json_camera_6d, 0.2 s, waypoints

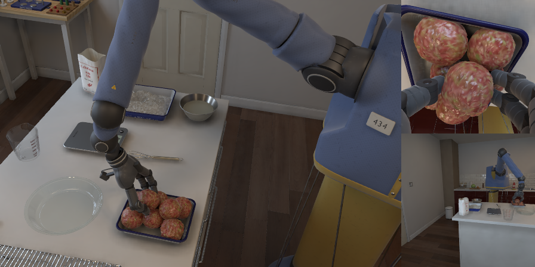R -171 212 1179, 38 74 56, 6 -62 78, 59, tips 0 -42 177, 15 40 178, -15 38 178. Base. Camera 1890, 6 -78 -62
{"arm": {"position": [-0.171, 0.212, 1.179], "rotation": [-0.924, 0.264, 0.278, 0.058, -0.619, 0.783], "gripper": 0.059, "thumb": [0.000, -0.042, 0.177], "index": [0.015, 0.040, 0.178], "middle": [-0.015, 0.038, 0.178]}, "base": [0.000, 0.000, 0.000]}

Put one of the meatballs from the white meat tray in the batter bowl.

{"arm": {"position": [-0.166, 0.170, 1.159], "rotation": [-0.930, 0.252, 0.269, 0.060, -0.618, 0.784], "gripper": 0.043, "thumb": [0.000, -0.038, 0.177], "index": [0.015, 0.038, 0.178], "middle": [-0.015, 0.035, 0.177]}, "base": [0.000, 0.000, 0.001]}
